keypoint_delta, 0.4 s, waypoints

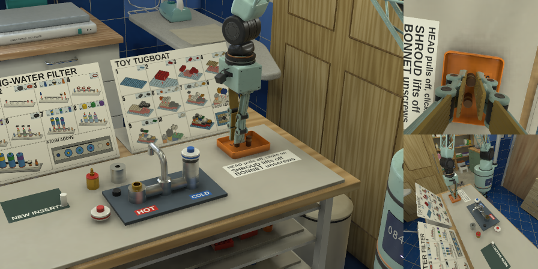R 117 819 1654, 0 100 -1, -47 0 88, 15. Camera 886, 0 44 90, 100 -1 0

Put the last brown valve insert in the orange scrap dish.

R499510499494500515508500489
